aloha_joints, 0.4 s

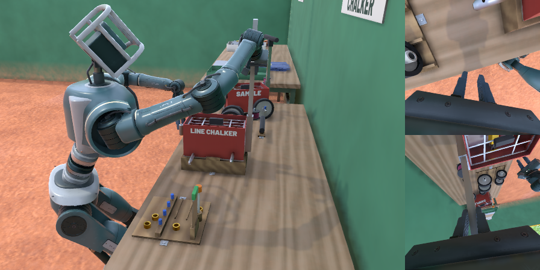R joints 112 23 -79 58 -66 72 161, 616 -45 1170, 37 63 -68, -86 50 0, 18. L joints 89 71 -93 110 -90 81 -21, 423 325 825, 5 -9 -100, -87 -50 0, 24. Torso joints 284. Base. Camera -33 -1255 1459, 31 87 -38, 94 -34 0
[1.547, 1.245, -1.629, 1.928, -1.570, 1.406, -0.372, 0.22, 1.958, 0.393, -1.381, 1.010, -1.155, 1.264, 2.809, 0.16, 0.284, 0.000, 0.000, 0.000]

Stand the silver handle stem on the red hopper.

[1.547, 1.245, -1.629, 1.929, -1.570, 1.407, -0.371, 0.22, 1.946, 0.409, -1.384, 1.041, -1.159, 1.247, 2.817, 0.00, 0.284, 0.000, 0.000, 0.000]
